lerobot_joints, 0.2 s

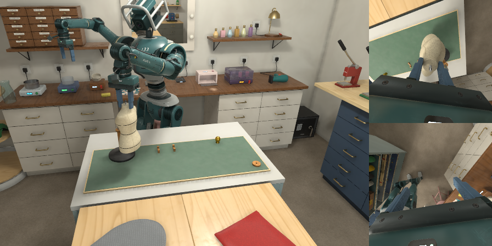R joints 7 116 5 106 118 -94 17, 343 -439 346, 0 0 -100, 0 -100 0, 110. L joints 95 41 -62 47 71 -114 23, 571 426 327, 1 0 -100, 35 -94 1, 36. Torso joints 490. Base. Camera 1153 1212 730, -69 -57 -45, -64 77 0
{"right_j1.pos": 7.5, "right_j2.pos": 115.6, "right_j3.pos": 4.9, "right_j4.pos": 106.2, "right_j5.pos": 118.0, "right_j6.pos": -94.5, "right_j7.pos": 16.7, "right_grip.pos": 100, "left_j1.pos": 94.9, "left_j2.pos": 41.3, "left_j3.pos": -62.4, "left_j4.pos": 47.2, "left_j5.pos": 70.9, "left_j6.pos": -114.2, "left_j7.pos": 23.3, "left_grip.pos": 33, "t1.pos": 489.7, "forward.pos": 0.0, "left.pos": 0.0, "turn_left.pos": 0.0}

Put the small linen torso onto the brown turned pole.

{"right_j1.pos": 7.7, "right_j2.pos": 115.4, "right_j3.pos": 4.7, "right_j4.pos": 106.2, "right_j5.pos": 117.9, "right_j6.pos": -94.5, "right_j7.pos": 16.7, "right_grip.pos": 100, "left_j1.pos": 104.2, "left_j2.pos": 38.5, "left_j3.pos": -73.7, "left_j4.pos": 45.2, "left_j5.pos": 80.3, "left_j6.pos": -115.4, "left_j7.pos": 47.4, "left_grip.pos": 0, "t1.pos": 490.2, "forward.pos": 0.0, "left.pos": 0.0, "turn_left.pos": 0.0}
